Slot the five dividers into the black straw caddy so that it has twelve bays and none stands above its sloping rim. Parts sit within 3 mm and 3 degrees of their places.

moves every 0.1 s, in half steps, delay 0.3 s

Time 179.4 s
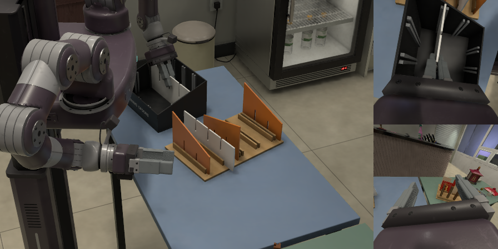C534 R492719530600506496499459409094e421665489 L488773703533581452417500444008e467658729

hold
hold
L502500499500500500518
hold
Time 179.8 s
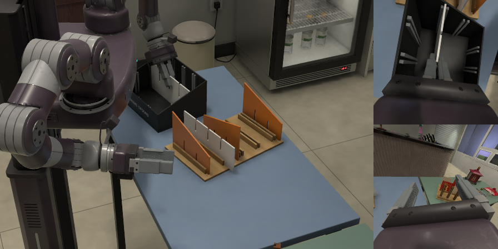C534 R492719531600506496499459409094e421665489 L488773704533581452417500444008e467657729

hold
hold
hold
hold
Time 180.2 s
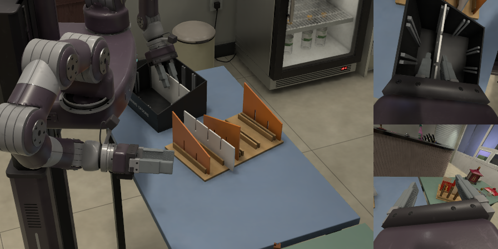C534 R492719531600506496499459409094e421665489 L488773704533581452417500444026e467658729

L499486498
L499468498
L500446496
L504432491
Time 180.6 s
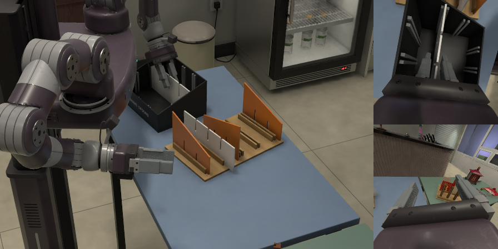C534 R492719531600506496499459409094e421665489 L488772703533581452417500444026e467657729

L512430476
L521436458497500499500
L529456435496500497500
L538474417496498497500
